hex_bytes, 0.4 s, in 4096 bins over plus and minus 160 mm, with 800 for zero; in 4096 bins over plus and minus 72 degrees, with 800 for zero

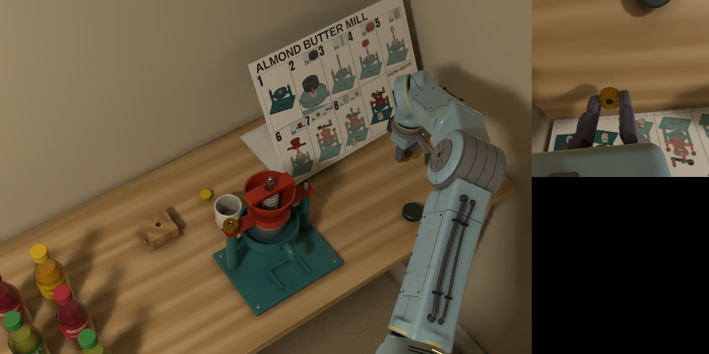R 307 1198 1005, 0 100 0, -77 1 -64, 27. Base. Camera 2062, 1 79 62, 100 -1 0

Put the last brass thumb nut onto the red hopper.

7C7B1559C8067FE48CFE7800800800
